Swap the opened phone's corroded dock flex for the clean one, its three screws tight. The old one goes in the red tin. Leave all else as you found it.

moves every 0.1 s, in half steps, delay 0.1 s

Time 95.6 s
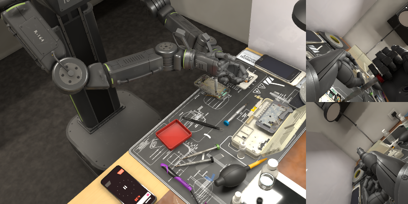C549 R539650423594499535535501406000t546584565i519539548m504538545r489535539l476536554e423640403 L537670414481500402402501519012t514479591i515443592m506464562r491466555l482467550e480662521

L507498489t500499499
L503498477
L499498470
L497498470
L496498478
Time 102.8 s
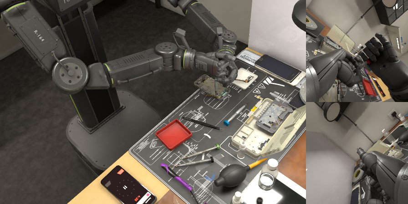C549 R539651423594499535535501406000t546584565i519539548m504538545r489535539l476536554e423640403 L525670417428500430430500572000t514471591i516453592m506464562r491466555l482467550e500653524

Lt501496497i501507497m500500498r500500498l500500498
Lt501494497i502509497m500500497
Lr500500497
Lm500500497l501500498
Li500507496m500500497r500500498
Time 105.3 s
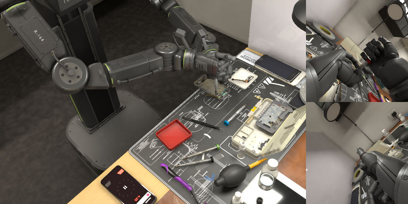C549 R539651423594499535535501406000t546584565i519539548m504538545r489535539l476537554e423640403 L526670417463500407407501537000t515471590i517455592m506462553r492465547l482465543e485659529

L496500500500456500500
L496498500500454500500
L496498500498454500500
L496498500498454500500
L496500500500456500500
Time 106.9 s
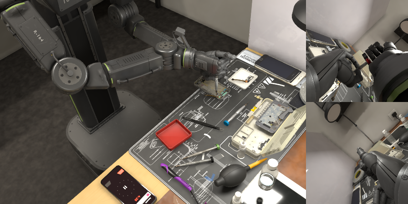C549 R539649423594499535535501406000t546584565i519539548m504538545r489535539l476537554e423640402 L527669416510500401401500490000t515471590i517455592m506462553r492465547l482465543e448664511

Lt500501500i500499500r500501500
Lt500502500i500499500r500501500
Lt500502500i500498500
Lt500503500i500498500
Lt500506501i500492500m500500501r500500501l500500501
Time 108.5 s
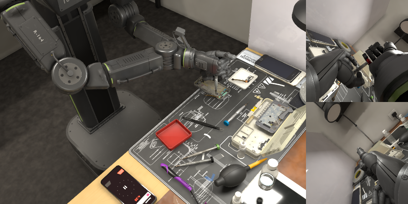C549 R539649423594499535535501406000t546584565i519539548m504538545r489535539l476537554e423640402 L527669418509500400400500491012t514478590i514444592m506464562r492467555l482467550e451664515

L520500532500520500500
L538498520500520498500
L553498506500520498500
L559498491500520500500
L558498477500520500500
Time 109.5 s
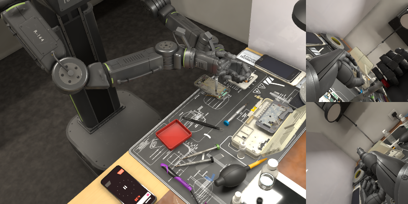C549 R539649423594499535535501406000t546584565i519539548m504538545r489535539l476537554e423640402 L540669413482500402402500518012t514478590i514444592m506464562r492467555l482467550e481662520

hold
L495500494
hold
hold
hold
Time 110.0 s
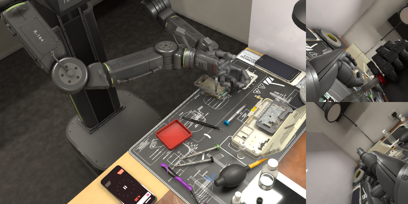C549 R539649423594499535535501406000t546584565i519539548m504538545r489535539l476537554e423640402 L538670408482500402402500518012t514478590i514444592m506464562r492467555l482467550e480662515

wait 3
R500500502498500502500 L500498502
R502500504496500504500 L502498504
R505502506496500504500
R504500504496500504500
R502500502 L500498500
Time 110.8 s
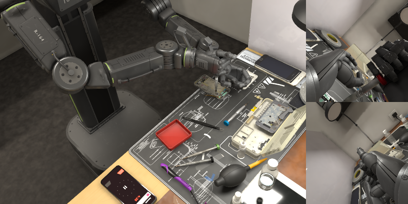C549 R540650423594501535535501406000t546584565i519539548m504538545r489535539l476537554e424639402 L539670408482500402402500518012t514478590i514444592m506464562r492467555l482467550e481662516

hold
hold
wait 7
R498500500
R498502500
hold
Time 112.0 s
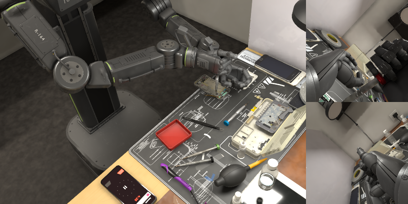C549 R540650424594502535535500406000t546584565i519539548m504538545r489535539l476537554e424639403 L539670408482500402402500518012t514478590i514444592m506464562r492467555l482467550e481662515

R496502500
hold
hold
R498498500
hold
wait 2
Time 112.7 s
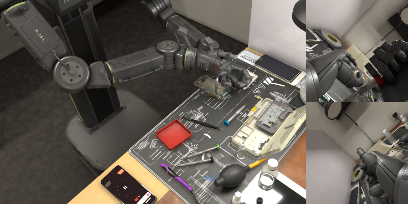C549 R540651423594502535535500406000t546584565i519539548m504538545r489535539l476537554e424639403 L539670408482500402402500518012t514478590i514444592m506464562r492467555l482467550e481662515

R498500500
R498502500
hold
hold
hold
R498498500
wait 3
L490498501
L484498504
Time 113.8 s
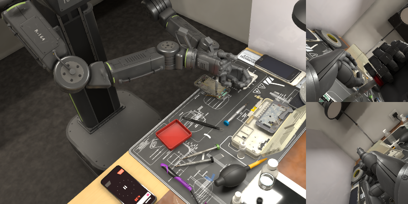C549 R540651423594502535535500406000t546584565i519539548m504538545r489535539l476537554e424639403 L539670408482500402402500518012t514478590i514444592m506464562r492467555l482467550e481662515

L485498506
L491498509
L497500512
R498500500 L499498512t500501501
L500498514
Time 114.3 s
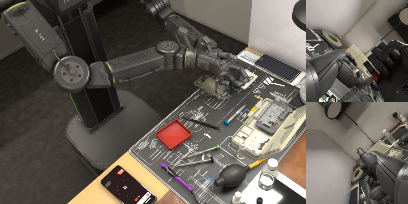C549 R540651423594502535535500406000t546584565i519539548m504538545r489535539l476536554e424639403 L537670410482500402402500518011t515477590i514444592m506464562r492467555l482467550e480662517

L500498514
L500498514t499502500
L500498514
R498498500 L499498512
L499500512
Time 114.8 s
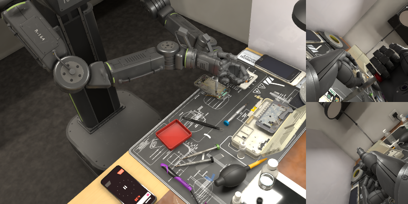C549 R540651423594503535535500406000t546584565i519539548m504538545r489535539l476536554e424639403 L538670413482500402402500518011t514478590i514444592m506464562r492467555l482467550e480662520

L503498508
L506498501
L507498489
L503498477t501499500
L499498470
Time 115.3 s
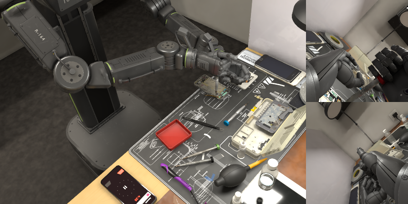C549 R540651423594502535535500406000t546584565i519539548m504538545r489535539l476536554e424639403 L539670413482500402402500518013t514479590i514444592m506464562r492467555l482467550e480662520

L497498470
L496498478
hold
hold
hold
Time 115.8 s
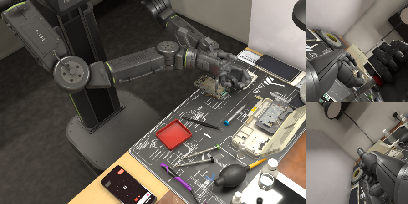C549 R540651423594502535535500406000t546584565i519539548m504538545r489535539l476536554e424639403 L539670408482500402402500518012t515478590i514444592m506464562r492467555l482467550e481662515

hold
hold
hold
L492498503
L485498506
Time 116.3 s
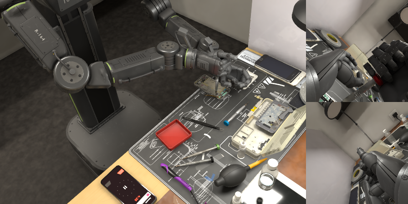C549 R540651423594502535535500406000t546584565i519539548m504538545r489535539l476536554e424639403 L539670408482500402402500518012t515478590i514444592m506464562r492467555l482467550e481662515

L485498508
L491498509
L497500510
L497498510
Lt499502500
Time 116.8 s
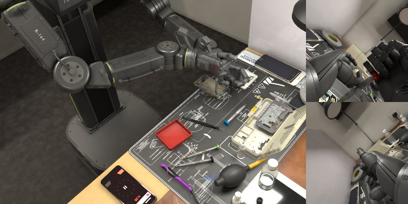C549 R540651423594503535535500406000t546584565i519539548m504538545r489535539l476536554e424639403 L537670410482500402402500518011t515477590i514444592m506464562r492467555l482467550e480662517

hold
hold
hold
L498500500t500503501
hold
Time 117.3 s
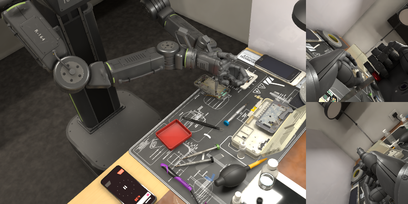C549 R540651423594503535535500406000t546584565i519539548m504538545r489535539l476536554e424639403 L537669410481500402402500519011t514477590i514444592m506464562r492467555l482467550e480662518

hold
hold
hold
hold
hold
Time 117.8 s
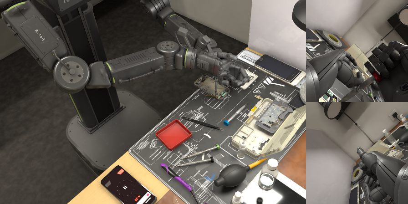C549 R540651423594503535535500406000t546584565i519539548m504538545r489535539l476536554e424639403 L537670410481500402402500519012t514478591i514444592m506464562r492467555l482467550e480662518

hold
hold
hold
hold
hold
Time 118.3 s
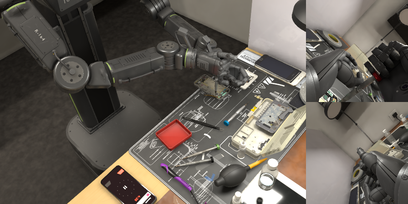C549 R540651423594503535535500406000t546584565i519539548m504538545r489535539l476536554e424639403 L537670410481500402402500519012t514478591i514444592m506464562r492467555l482467550e480662518

hold
L496498504
L497498508
L499498510
L499498512
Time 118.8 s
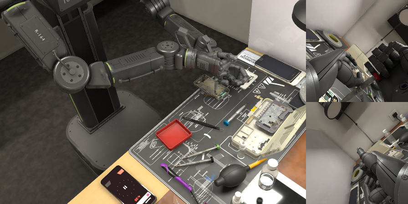C549 R540651423594503535535500406000t546584565i519539548m504538545r489535539l476536554e424639403 L537670411481500402402500519012t514478591i514444592m506464562r492467555l482467550e479662518

hold
hold
hold
hold
hold
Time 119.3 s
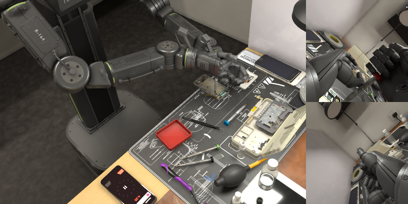C549 R540651423594503535535500406000t546584565i519539548m504538545r489535539l476536554e424639403 L537670412482500402402500518012t514478591i514444592m506464562r492467555l482467550e479662519

hold
Lt500502500
hold
L498498502
L499498506t500502500
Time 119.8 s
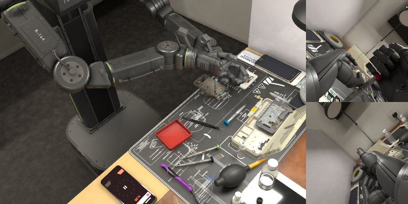C549 R540651423594503535535500406000t546584565i519539548m504538545r489535539l476536554e424639403 L537670412482500402402500518012t514478590i514444592m506464562r492467555l482467550e479662519

L497498510
L497498510
L497498508
Lt500503500
L498498502
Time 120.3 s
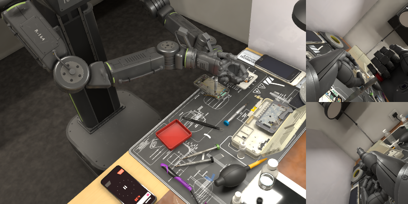C549 R540651423594503535535500406000t546584565i519539548m504538545r489535539l476536554e424639403 L537670414482500402402500518012t514478590i514444592m506464562r492467555l482467550e479662521

hold
Lt499502499
hold
Lt499502500
Lt500503500
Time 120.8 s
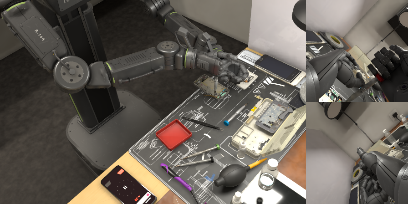C549 R540651423594503535535500406000t546584565i519539548m504538545r489535539l476536554e424639403 L538670414482500402402500518013t514480589i514444592m506464562r492467555l482467550e479662521

Rl500500499
hold
hold
Lt500503501
hold
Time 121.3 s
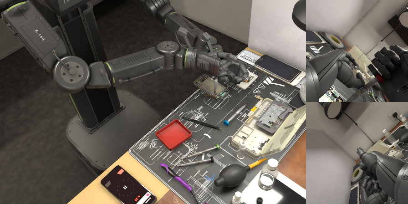C549 R540651423594503535535500406000t546584565i519539548m504538545r489535539l476536553e424639403 L538670414481500402402500519014t514480588i514444592m506464562r492467555l482467550e479662521

hold
Lt500503500
hold
Lt500503500
Lt501503500
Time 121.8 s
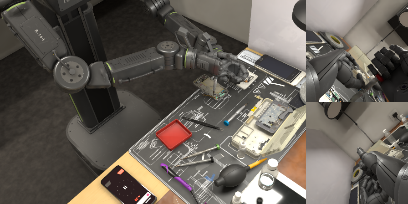C549 R540651423594503535535500406000t546584565i519539548m504538545r489535539l476536553e424639403 L538670414481500402402500519016t514482589i514444592m506464562r492467555l482467550e479662521

hold
Lt502502500
L500498500
L506498499t501498501
L509498493t501497500e515496492
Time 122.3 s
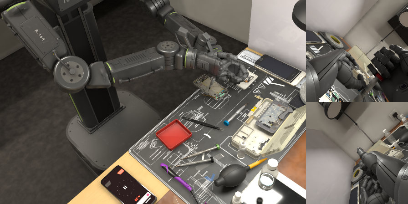C549 R540651423594502535535500406000t546584565i519539548m504538545r489535539l476536553e424639403 L538670414482500402402500518018t515485589i514444592m506464562r492467555l482467550e479662521

L506498483t500494500
L501498474t499495500
L497500470
L497498474t499498501
L496498484
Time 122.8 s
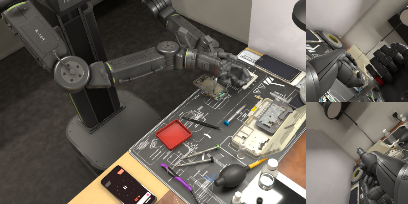C549 R540651423594502535535500406000t546584565i519539548m504538545r489535539l476536553e424639403 L539670410482500402402500518012t515479590i514444592m506464562r492467555l482467550e481662518

hold
hold
hold
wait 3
R498494502
R496490502
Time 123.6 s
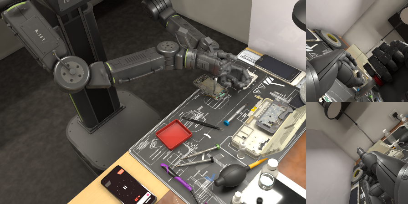C549 R540651423594502535535500406000t546584565i519539548m504538545r489535539l476536553e424639403 L539670408482500402402500518011t515478590i514444592m506464562r492467555l482467550e481661516

hold
hold
R498496498
hold
hold
hold
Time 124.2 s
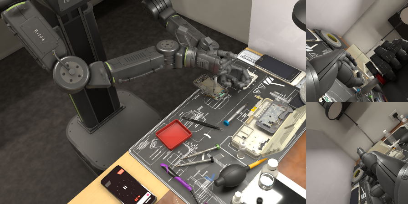C549 R540650423594502535535500406000t546584565i519539548m504538545r489535539l476536553e424639403 L539670408482500402402500518011t515478590i514444592m506464562r492467555l482467550e481661516

R494498503498500496500 L490498503
R488498503493500493500 L485498508
R486498504491500493500 L484498504
R484496502491500493500 L488500499
R488496501493500493500 L493498495
R490496501
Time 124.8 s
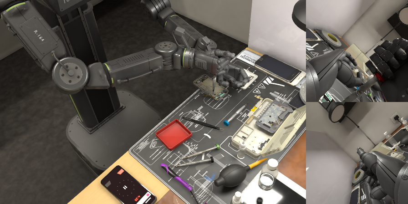C549 R539650424594500535535495406000t546584565i519539548m504538545r489535539l476536553e423640403 L537669409482500402402500518011t515478590i514444592m506464562r492467555l482467550e480662517

R494498503498500496500 L498498496
hold
hold
R498498500
hold
hold
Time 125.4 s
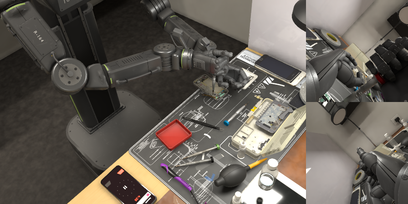C549 R538649424594499535534492406000t546584565i519539548m504538545r489535539l476536553e422641403 L536670408482500402402500518011t515478590i514444592m506464562r492467555l482467550e480662516

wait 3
R498500498
hold
R500502498
R498502500
R498502500
hold
hold
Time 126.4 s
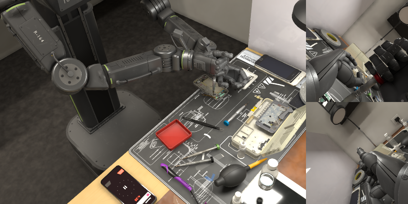C549 R538650424594499535534492406000t546584565i519539548m504538545r489535539l476536553e422641403 L536670408482500402402500518011t515478590i514444592m506464562r492467555l482467550e480662516

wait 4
R498500502
R498502502
hold
hold
hold
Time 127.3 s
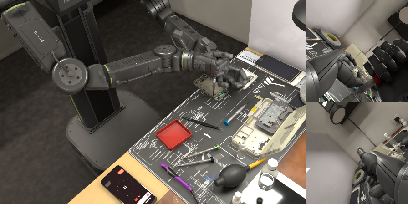C549 R538651424594499535534492406000t546584565i519539548m504538545r489535539l476536553e422641403 L536670408482500402402500518011t515478590i514444592m506464562r492467555l482467550e480662516

hold
hold
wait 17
R498500500
hold
hold
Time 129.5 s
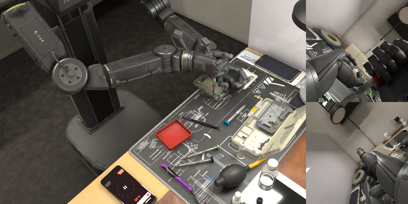C549 R538651424594499535534492406000t546584565i519539548m504538545r489535539l476536553e422641403 L536670408482500402402500518011t515478590i514444592m506464562r492467555l482467550e480662516

hold
hold
L492498503
L487498506
L489498509
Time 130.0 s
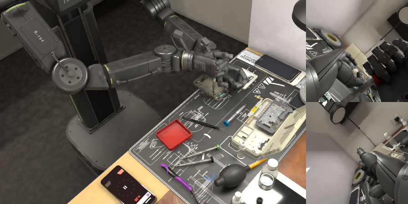C549 R538651424594499535534492406000t546584565i519539548m504538545r489535539l477536553e422641403 L536670408482500402402500518011t515478590i514444592m506464562r492467555l482467550e480662516

L493498511
L497498512
L497500512
L499498512
L500498514
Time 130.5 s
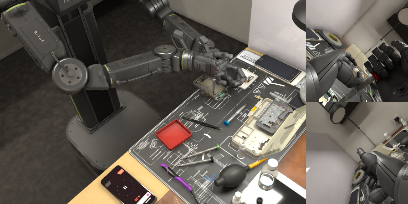C549 R538651424594499534534492406000t546584565i519539548m504538545r489535539l477536553e422641403 L535670411482500402402500518011t515477590i514444592m506464562r492467555l482467550e479662519

L500498514t499502500
L500498514
L499498512
L499498512t500502501
L503500508
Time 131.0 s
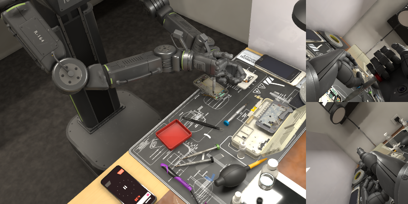C549 R538651424594499534534492406000t546584565i519539548m504538545r489535539l477536553e422641403 L536669413482500402402500518011t514477590i514444592m506464562r492467555l482467550e479662521

L506498501t500502501
L507498489
L503498477t500499500
L499498470
L497498470
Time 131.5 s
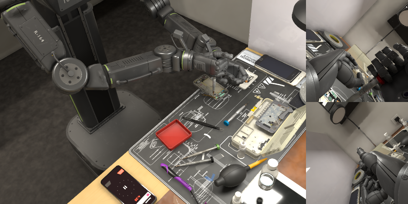C549 R538651424594499535534492406000t546584565i519539548m504538545r489535539l477536553e422641403 L537670412482500402402500518013t514479591i514444592m506464562r492467555l482467550e480662520

L498500480
L497498490
hold
hold
hold
hold
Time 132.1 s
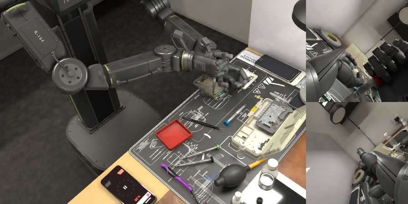C549 R538651424594499535534492406000t546584565i519539548m504538545r489535539l477536553e422641403 L536670408482500402402500518012t514478591i514444592m506464562r492467555l482467550e480662516

hold
L492498501
L486498504
L487498506
L491498509
L497498510
L499500510
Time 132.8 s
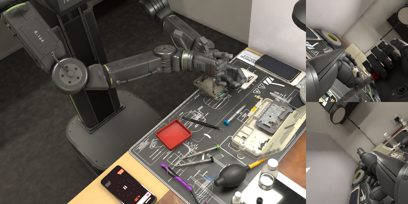C549 R538651424594499534534492406000t546584565i519539548m504538545r489535539l477536553e422641403 L535669410482500402402500518011t514477591i514444592m506464562r492467555l482467550e479662518

L499498508t500501500
hold
hold
Lt500502500
hold
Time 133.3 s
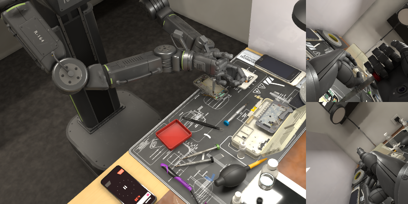C549 R538651424594499534534492406000t546584565i519539548m504538545r489535539l477536553e422641403 L535669410482500402402500518011t514477591i514444592m506464562r492467555l482467550e479662519

hold
hold
Lt501502500
hold
hold
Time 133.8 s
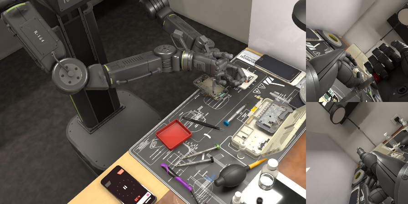C549 R538651424594499534534492406000t546584565i519539548m504538545r489535539l477536553e422641403 L535669410482500402402500518012t514478590i514444592m506464562r492467555l482467550e479662519

R498498500
hold
L496500504
L497500508
L497498510
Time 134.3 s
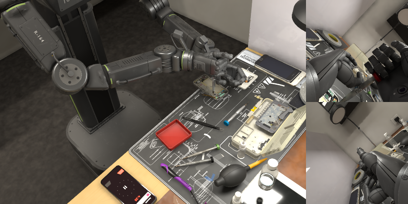C549 R538651424594499534534492406000t546584565i519539548m504538545r489535539l477536553e422641403 L535670411482500402402500518012t515478590i514444592m506464562r492467555l482467550e479662519

L499498510t499502501
L499498512
L499498512
L499498512
L499498510
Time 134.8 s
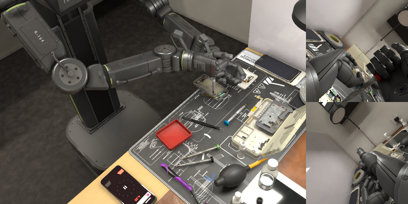C549 R538651424594499534534492406000t546584565i519539548m504538545r489535539l476536553e422641403 L535669413482500402402500518011t514478591i514444592m506464562r492467555l482467550e479662521

L503498508
L506498501
L507498489
L505498477t500499500
L501500470
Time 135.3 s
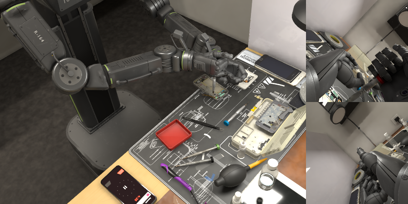C549 R538651424594499535534492406000t546584565i519539548m504538545r489535539l476536553e422641403 L537670413482500402402500518013t514479591i514444592m506464562r492467555l482467550e479662521

L497498470
L496500478
hold
hold
hold
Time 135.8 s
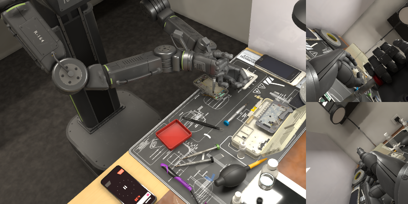C549 R538651424594499535534492406000t546584565i519539548m504538545r489535539l476536553e422641403 L537670408482500402402500518012t514478591i514444592m506464562r492467555l482467550e480662516

L498498502
hold
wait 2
L504498520
L508498537500504500500
L509498547500516500500
